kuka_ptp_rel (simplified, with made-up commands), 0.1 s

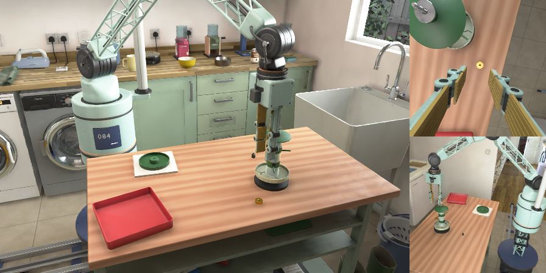R joints -31 47 76 0 57 -62, 824 479 204, 1 0 -100, 100 5 1, 48. Torso joints 165. Camera 1646 1 703, -85 28 -44, 31 95 0

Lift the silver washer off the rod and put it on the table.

PTP_REL {A1 -0.34, A2 -0.66, A3 -0.57, A4 0.00, A5 1.31, A6 4.57}
